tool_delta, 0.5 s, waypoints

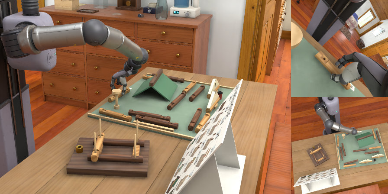R -105 609 1530, 0 100 0, -86 0 51, 27, tips 12 20 105, 20 59 106, 5 59 105, -8 34 55. Base. Camera 643, 1 38 92, 100 -2 0

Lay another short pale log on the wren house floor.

R500500513501500500497t501503500i500497500m500497500r500500499
